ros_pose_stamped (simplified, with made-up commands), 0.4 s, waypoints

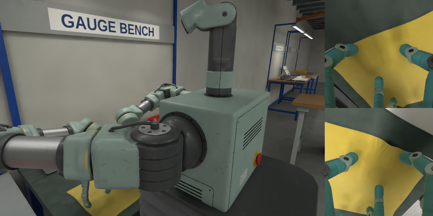R 393 -8 897, 0 0 -100, -98 19 0, 76, tips 0 -46 146, 40 23 147, -40 23 146. L 391 161 897, 0 0 -100, 99 12 0, 76, tips 0 46 147, 40 -23 147, -39 -23 147. Base. Camera -167 452 1372, 62 -74 -26, -77 -64 0
right_pose: {position: {x: 0.3930, y: -0.0076, z: 0.8973}, orientation: {x: -0.638, y: 0.770, z: -0.002, w: 0.000}}
right_gripper: {position: 0.0759}
right_thumb: {thumb_x: 0.0000, thumb_y: -0.0463, thumb_z: 0.1462}
right_index: {index_x: 0.0396, index_y: 0.0227, index_z: 0.1466}
right_middle: {middle_x: -0.0396, middle_y: 0.0232, middle_z: 0.1464}
left_pose: {position: {x: 0.3914, y: 0.1612, z: 0.8968}, orientation: {x: 0.665, y: 0.747, z: -0.001, w: 0.000}}
left_gripper: {position: 0.0760}
left_thumb: {thumb_x: 0.0000, thumb_y: 0.0464, thumb_z: 0.1469}
left_index: {index_x: 0.0400, index_y: -0.0232, index_z: 0.1468}
left_middle: {middle_x: -0.0394, middle_y: -0.0225, middle_z: 0.1467}
base: {forward: 0.0000, left: 0.0000, turn_left: 0.000}

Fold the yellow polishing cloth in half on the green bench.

right_pose: {position: {x: 0.3896, y: -0.0040, z: 0.8969}, orientation: {x: -0.689, y: 0.724, z: -0.001, w: 0.000}}
right_gripper: {position: 0.0765}
right_thumb: {thumb_x: 0.0000, thumb_y: -0.0466, thumb_z: 0.1462}
right_index: {index_x: 0.0403, index_y: 0.0231, index_z: 0.1464}
right_middle: {middle_x: -0.0398, middle_y: 0.0235, middle_z: 0.1464}
left_pose: {position: {x: 0.3888, y: 0.1587, z: 0.8973}, orientation: {x: 0.714, y: 0.700, z: -0.002, w: 0.000}}
left_gripper: {position: 0.0766}
left_thumb: {thumb_x: 0.0000, thumb_y: 0.0471, thumb_z: 0.1465}
left_index: {index_x: 0.0407, index_y: -0.0237, index_z: 0.1466}
left_middle: {middle_x: -0.0402, middle_y: -0.0230, middle_z: 0.1467}
